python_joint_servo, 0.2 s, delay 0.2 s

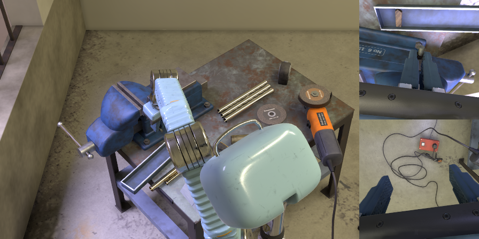R joints -47 32 -9 55 -11 106 37, 451 20 775, 0 0 -100, 0 100 0, 94. L joints 44 -11 -18 102 -22 57 32, 179 642 612, 0 26 -96, -100 2 0, 10. Torso joints 133. Camera -528 -399 1916, 42 56 -72, 76 -65 -6
right.servo_j([-0.816, 0.563, -0.150, 0.958, -0.197, 1.847, 0.647])
right.gripper.move(0.094)
left.servo_j([0.775, -0.189, -0.317, 1.780, -0.380, 1.001, 0.565])
left.gripper.move(0.010)
torso.move(0.133)

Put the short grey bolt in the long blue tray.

right.servo_j([-0.817, 0.561, -0.150, 0.960, -0.197, 1.845, 0.647])
left.servo_j([0.811, -0.107, -0.348, 1.947, -0.413, 0.763, 0.682])
left.gripper.move(0.000)
